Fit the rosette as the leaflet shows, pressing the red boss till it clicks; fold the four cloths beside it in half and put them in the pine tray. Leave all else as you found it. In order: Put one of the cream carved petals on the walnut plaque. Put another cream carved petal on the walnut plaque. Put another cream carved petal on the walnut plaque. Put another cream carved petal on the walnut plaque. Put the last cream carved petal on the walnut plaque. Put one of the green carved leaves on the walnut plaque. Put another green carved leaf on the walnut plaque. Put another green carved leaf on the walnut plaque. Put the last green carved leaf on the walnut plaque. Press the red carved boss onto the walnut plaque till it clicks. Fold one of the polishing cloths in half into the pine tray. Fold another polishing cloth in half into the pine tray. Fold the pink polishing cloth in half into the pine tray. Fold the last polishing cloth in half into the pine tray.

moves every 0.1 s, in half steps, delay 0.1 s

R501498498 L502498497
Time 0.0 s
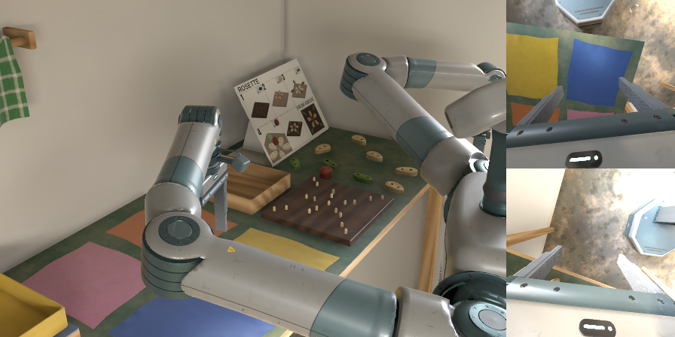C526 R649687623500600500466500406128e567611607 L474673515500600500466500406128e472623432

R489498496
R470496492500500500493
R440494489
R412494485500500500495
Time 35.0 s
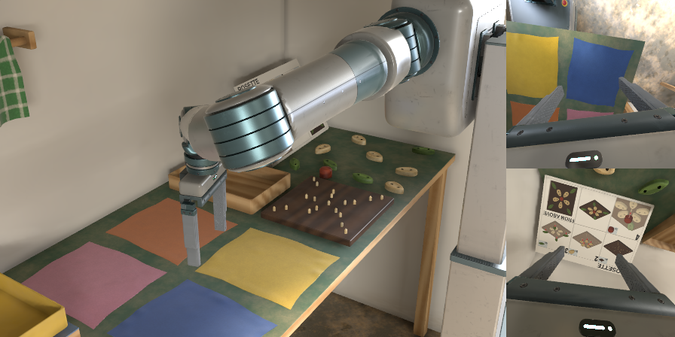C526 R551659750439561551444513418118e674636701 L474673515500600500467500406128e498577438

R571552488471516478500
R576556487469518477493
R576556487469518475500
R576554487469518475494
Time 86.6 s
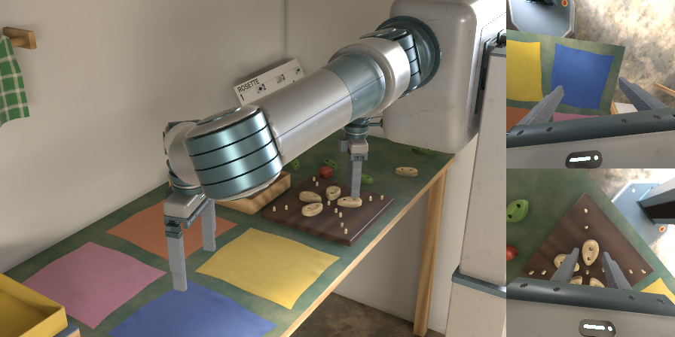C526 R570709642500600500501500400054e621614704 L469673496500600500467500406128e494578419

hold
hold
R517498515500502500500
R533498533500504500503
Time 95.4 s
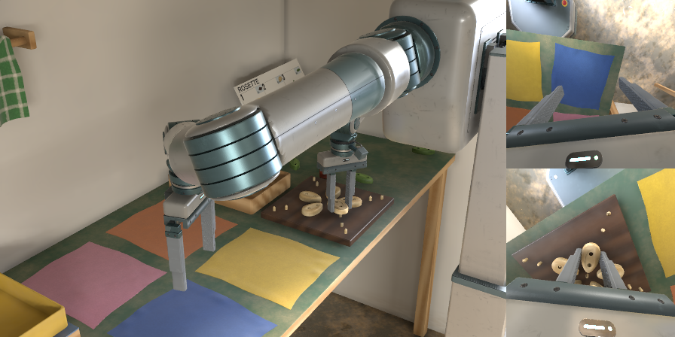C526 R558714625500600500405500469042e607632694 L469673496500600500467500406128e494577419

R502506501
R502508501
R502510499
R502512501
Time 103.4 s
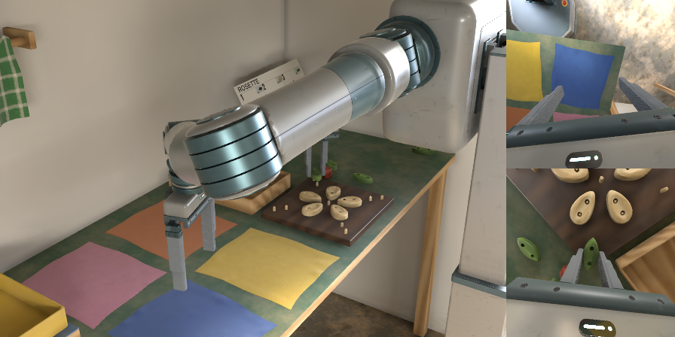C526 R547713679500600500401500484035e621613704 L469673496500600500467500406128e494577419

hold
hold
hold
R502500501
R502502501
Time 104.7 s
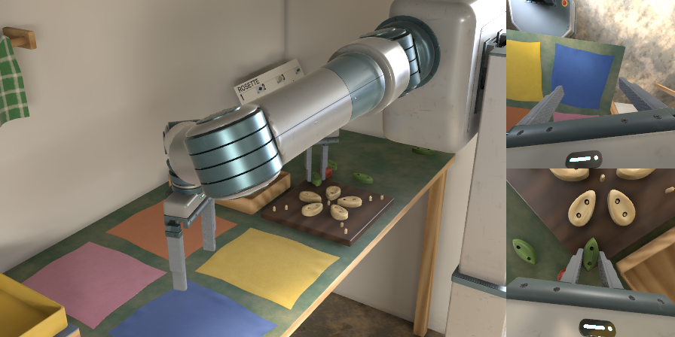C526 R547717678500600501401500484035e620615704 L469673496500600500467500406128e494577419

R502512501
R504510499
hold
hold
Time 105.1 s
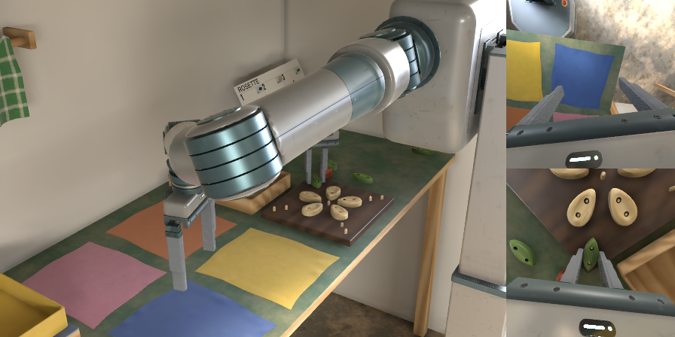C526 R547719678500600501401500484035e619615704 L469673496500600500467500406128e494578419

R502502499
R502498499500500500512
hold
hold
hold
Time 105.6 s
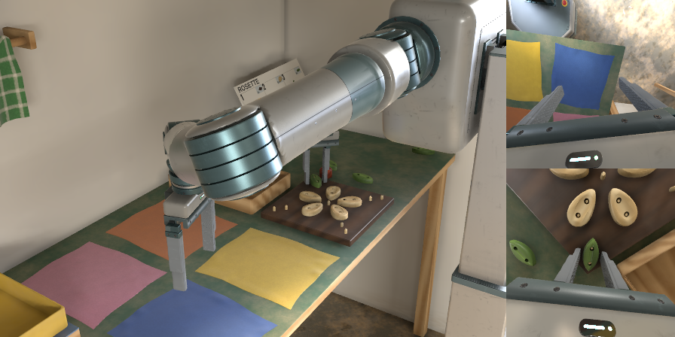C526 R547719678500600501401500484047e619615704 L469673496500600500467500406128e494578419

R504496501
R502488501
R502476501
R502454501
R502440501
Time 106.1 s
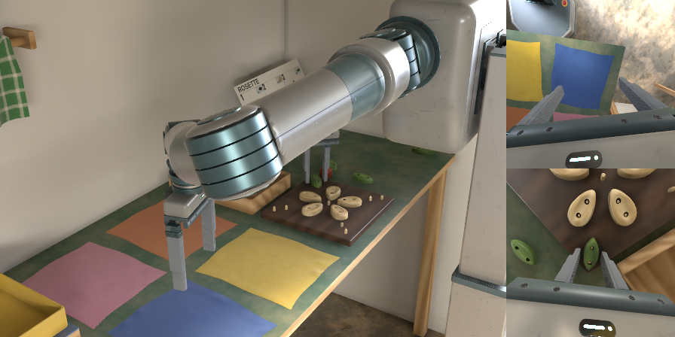C526 R547718678500600501401500484047e620615704 L469673496500600500467500406128e494578419

R502450501
R502472499
hold
hold
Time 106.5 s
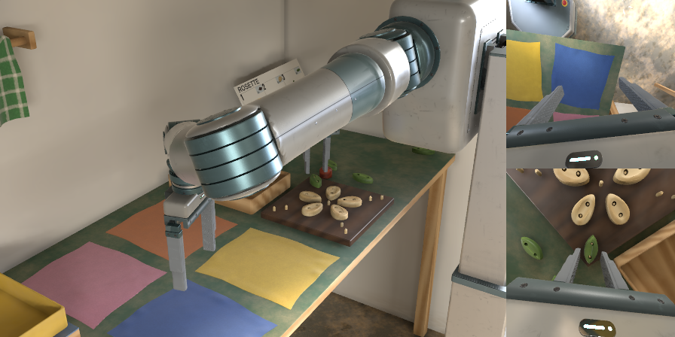C526 R547710678500600501401500484047e621611705 L469673496500600500467500406128e494578419

hold
R510498517500496500500
R518498536500492500503
R529496565500484500500
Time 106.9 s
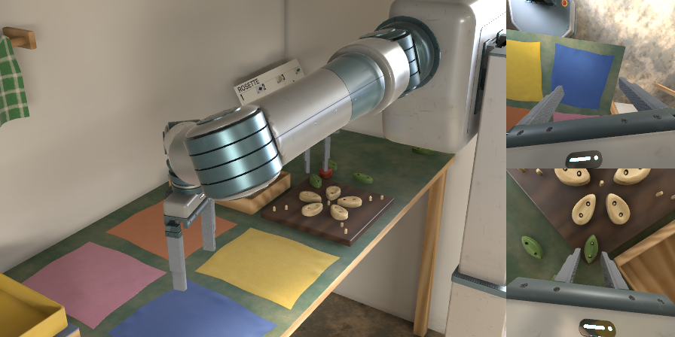C526 R547709678500600501401500483047e622611705 L469673496500600500467500406128e494578419

R536496584500478500500
R541500597500476500500e541468509
R544504600500474500500
R544508600500474500500
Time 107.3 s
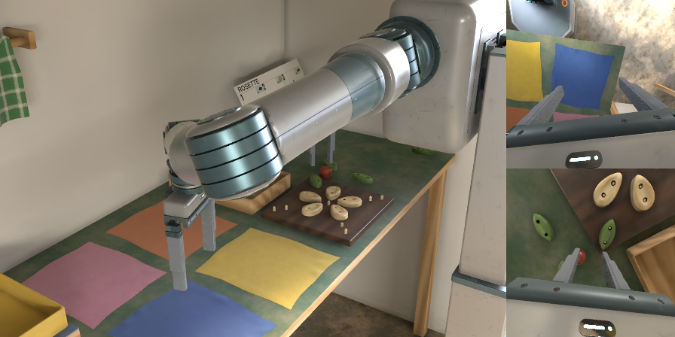C526 R553709693500600501404500471050e628607707 L469673496500600500467500406128e494578419

R542512600500474500500
R541518597500476500500
R539526591500480500500
R533534573500486500500
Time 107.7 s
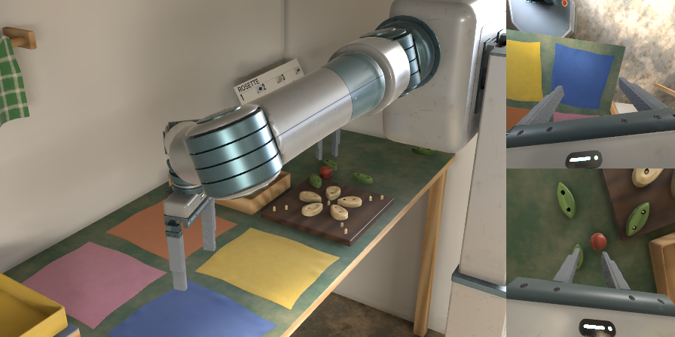C526 R560712710500600500410500457050e634604707 L469673496500600500467500406128e494577419

R524538552
R513542528
R505542512
R502540501e480518497
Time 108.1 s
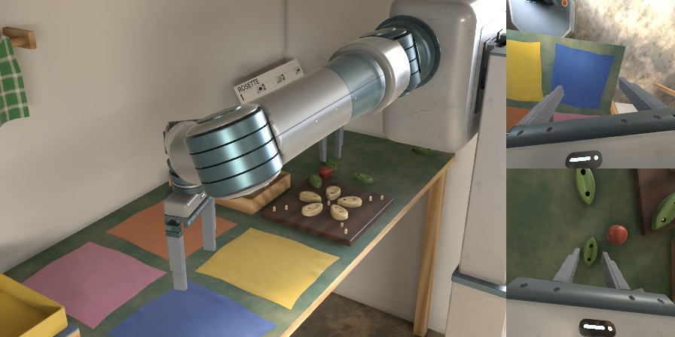C526 R563719719500600499412500453050e635606706 L469673496500600500467500406128e494577419

R502534499
R502522501
hold
hold
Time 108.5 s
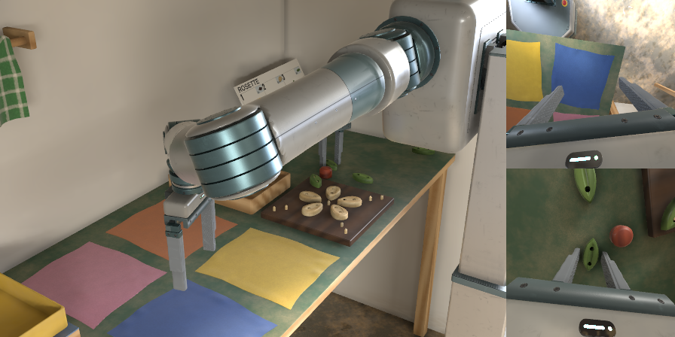C526 R563724719500600500412500453050e633608706 L469673496500600500467500406128e494578419

hold
R502498499500500500460
R502498499500500500460
R502498499500500500460
R502498499500500500490
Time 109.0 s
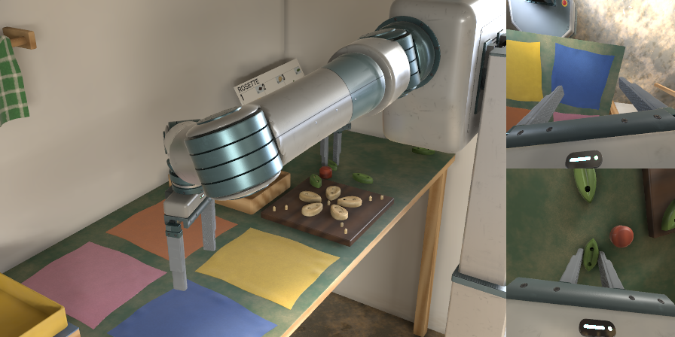C526 R563724719500600500412500453035e632609706 L469673496500600500467500406128e494578419

R502498499500500500490
R502498501500500500490
hold
R500498500
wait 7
R501498498
hold
hold
R502478499
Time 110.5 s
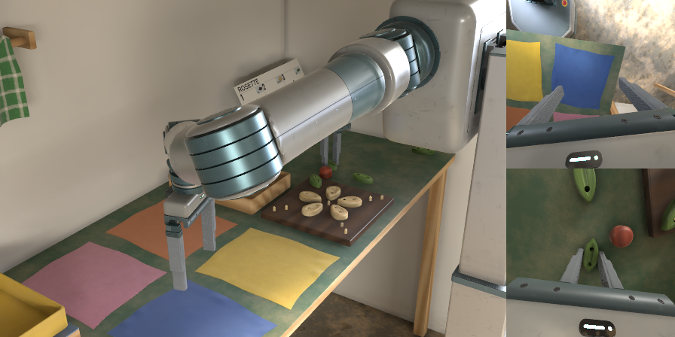C526 R563724719500600500412500453035e632609706 L469673496500600500467500406128e494578419

R502456494
R501432471502502501500
R500424442500504500500
R499428417500508500500
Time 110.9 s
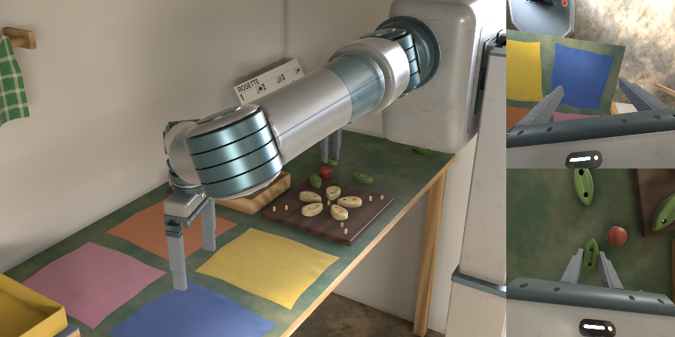C526 R563719718500600500412500453035e634606707 L469673496500600500467500406128e494578419

R499442401498510499500
R498464390498510499500e504492501
R498482382498510499500e492504500
R497492377500510500500e484514498
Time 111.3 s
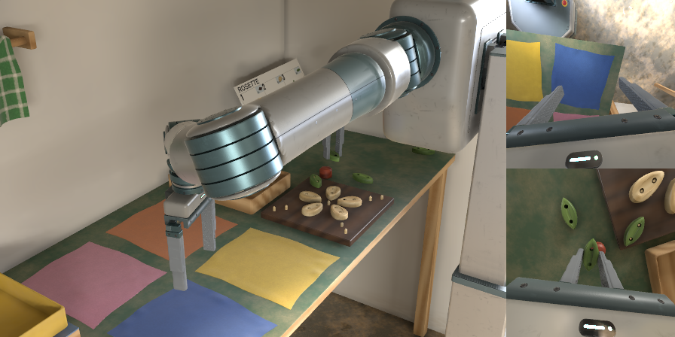C526 R563708700500600501409500458035e638602707 L469672496500600500467500406128e494578419

R497496375500510500500e478522496
R497496375500510500500e474528495
R497498377498510499500e464530495
R497498377498510501500
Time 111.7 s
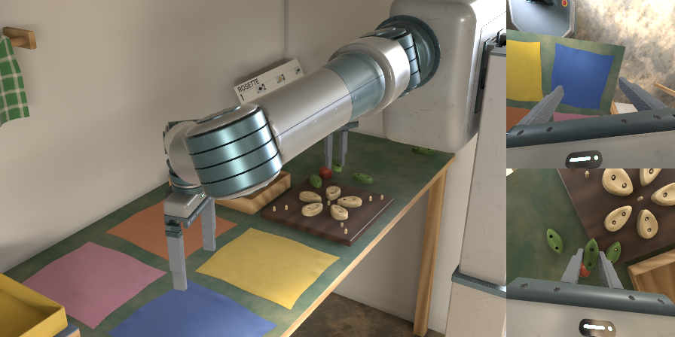C526 R562707679500600501407501464035e635605707 L469673496500600500467500406128e494577419

R497498377498510499500
R499500376498510499500
R497502375500510500500
R497504375500510500500e436558477
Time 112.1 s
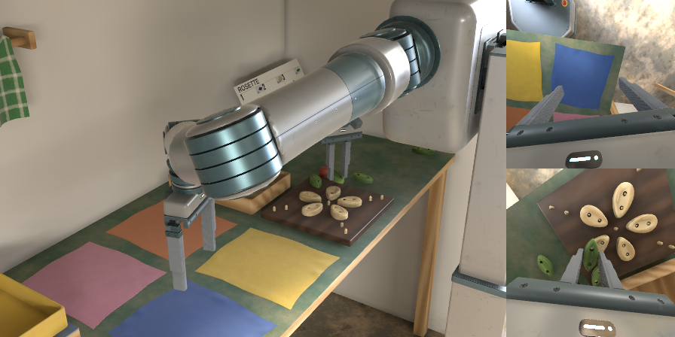C526 R561707658500600500405500469035e628612705 L469673496500600500467500406128e494578419

R497504377499510502500e431558472
R497504377498510499500
R497502377498508499500
R497504377498508499500
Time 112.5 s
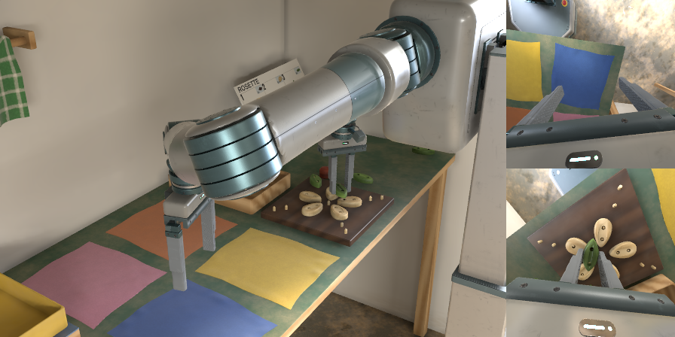C526 R560708637500600500403500475035e617622700 L469673496500600500467500406128e494577419

R499504378499508502500
R498510380499508502500e424574435
R499516384499508502500e427570431
R497524406500506500500
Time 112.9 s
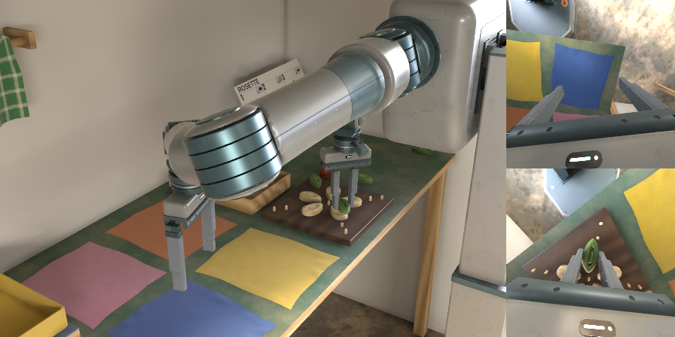C526 R560709617500600500402500480035e605635691 L469673496500600500467500406128e494577419

R502530430500506500500
R502522461
R505512483
hold
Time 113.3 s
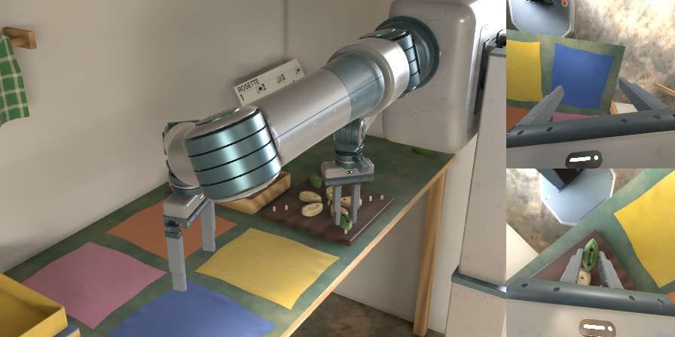C526 R559714606500600500401500483035e597644682 L469673496500600500467500406128e494578419

R502500501
hold
hold
hold
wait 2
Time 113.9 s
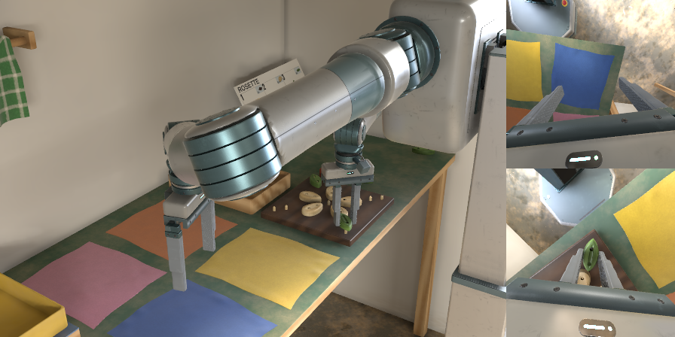C526 R559714605500600500401500483035e597644681 L469673496500600500467500406128e494578419

R503500503
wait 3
R502500501
R502502501
R502504501498500499500
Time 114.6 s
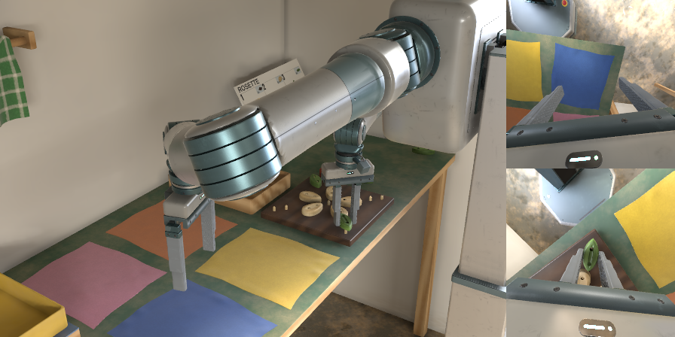C526 R559714605500600500401500483035e597644681 L469673496500600500467500406128e494578419

R502504501
R501506502
R502508501500500500500
R502512501
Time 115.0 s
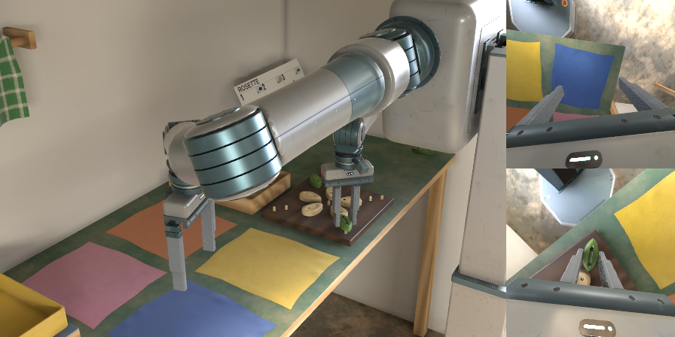C526 R559715605500600499401500483035e598644682 L469673496500600500467500406128e494578419

R502514499
R502514501
R502514501
R502512501
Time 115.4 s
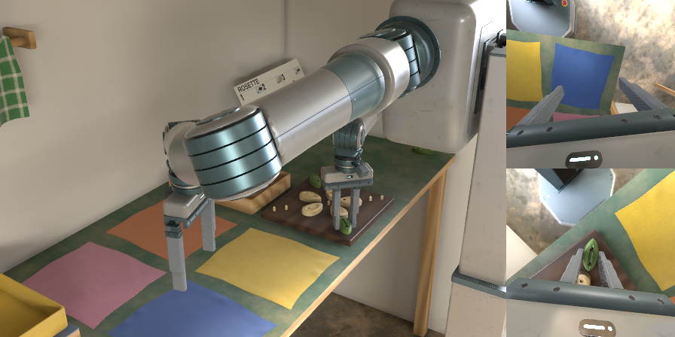C526 R559717605500600500401500483035e598645681 L469673496500600500467500406128e494578419

R502510501
R502506501
hold
hold
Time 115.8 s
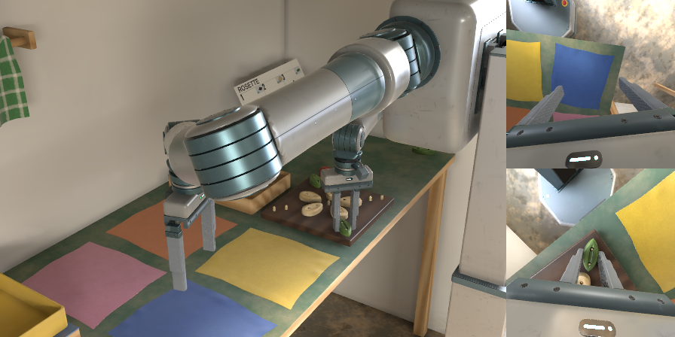C526 R559719605500600500401500483035e599646681 L469673496500600500467500406128e494577419

R502502501
R502500501500500500512
R502498501
hold
hold
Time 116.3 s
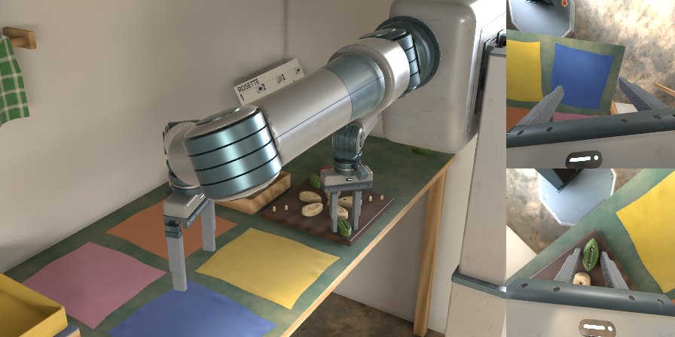C526 R559719606501600500401501483047e599646681 L469673496500600500467500406128e493578419

hold
R504488501
R504476501
R502454501e483482508
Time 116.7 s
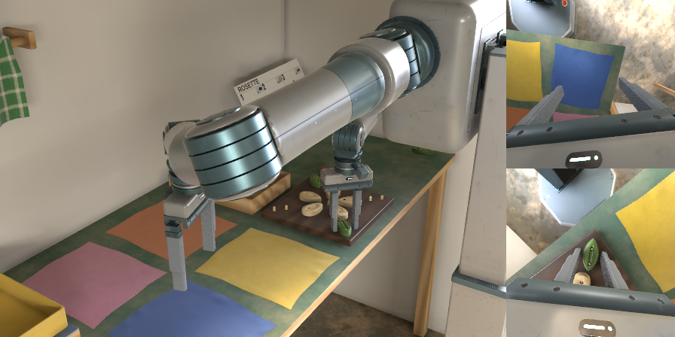C526 R559718605501600500401500483047e598646681 L469673496500600500467500406128e494578419

R502440501e479478511
R502450501
R504472501
hold
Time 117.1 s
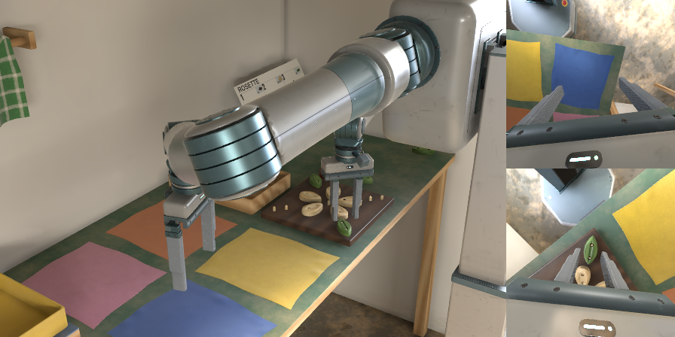C526 R559710606500600500401500483047e596643682 L469673496500600500467500406128e493577419

hold
hold
R508500518500494500500
R514498541500488500500
R527498573500482500500
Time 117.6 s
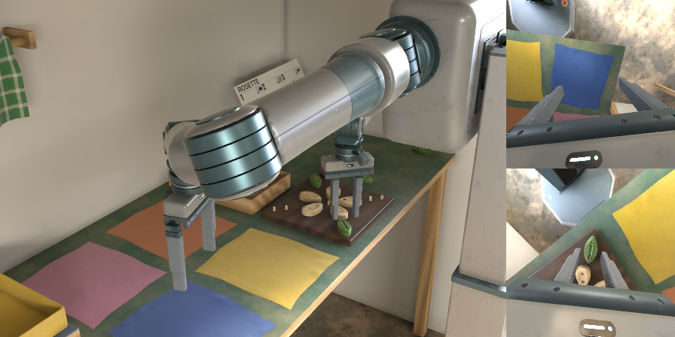C526 R559709606500600500401500483047e596642683 L469673496500600500467500406128e494577419

R535496596500476500503e573434569
R539496611500472500500e584420573
R540496618500470500500e590414569
R538496617500470500500e594414561
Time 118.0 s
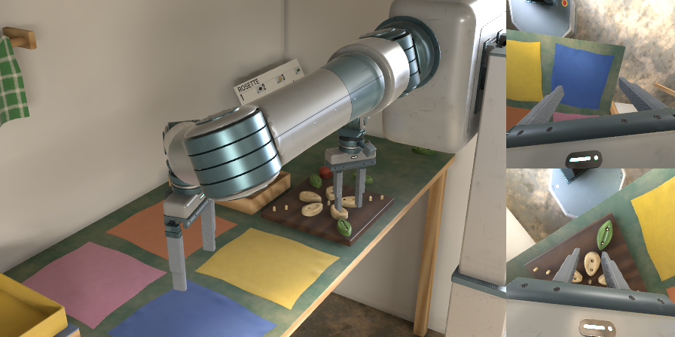C526 R564709620501600500405500470050e607633693 L469673496500600500467500406128e494577419

R538498615500470500500e594416551
R538500615500472500500
R540502616500474500500
R540504618500474500500
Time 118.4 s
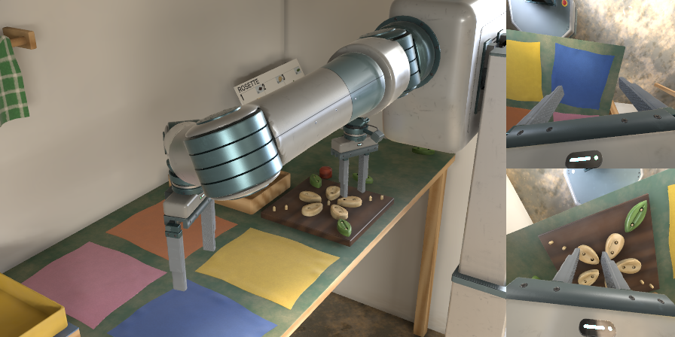C526 R569709638501600500411500455050e623618702 L469673496500600500467500406128e494577419

R540506616502474501500
R540506616501474502500
R540506616502474501500e572440508
R540506616500476500500
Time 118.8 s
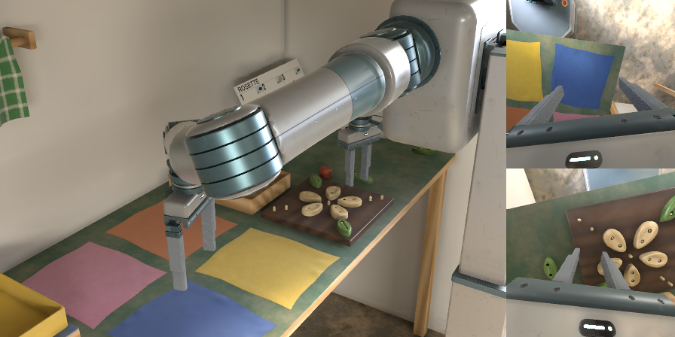C526 R576710660500600500420500440050e639607705 L469673496500600500467500406128e494577419

R538508615500476500500
R537514613500476500500
R535520606502478501500
R528530584502484501500
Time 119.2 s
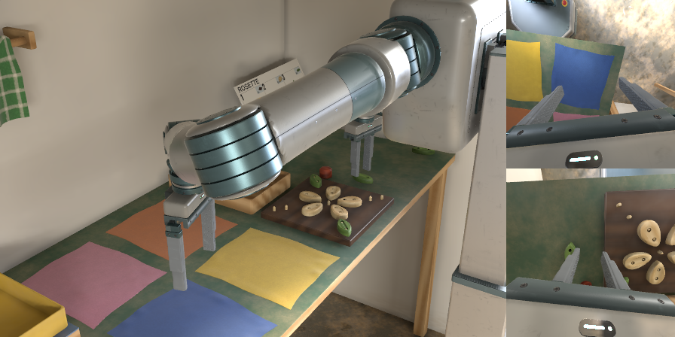C526 R583711679500600499429500429050e650599706 L469673496500600500467500406128e494578419

R520538559502490501500
R512544532
R507544514
R503542503
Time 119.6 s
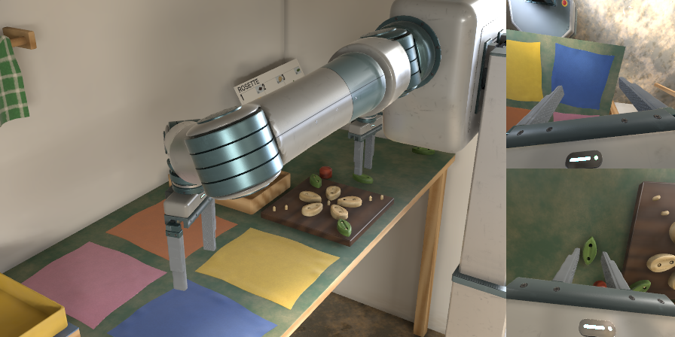C526 R586718692500600500435500424050e653598705 L469672496500600500467500406128e494578419

R501536498
R501524496
hold
hold
